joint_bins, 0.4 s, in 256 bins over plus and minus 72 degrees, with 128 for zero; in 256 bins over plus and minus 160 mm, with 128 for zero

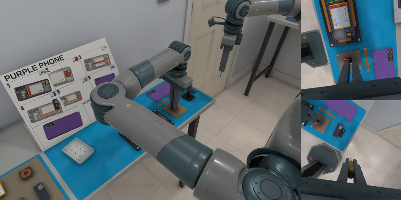R joints 122 57 -102 125 -67 93 -135, 460 -287 1000, 0 0 -100, 36 -93 0, 14. L joints 93 10 -87 100 -87 93 -3, 531 -55 877, 0 0 -100, 100 -6 0, 8. Torso joints 581. Base. Camera 83 537 1545, 53 -53 -66, -70 -71 0

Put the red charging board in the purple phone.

128 128 128 128 128 128 128 0 130 132 130 132 130 130 128 14 128 128 128 128
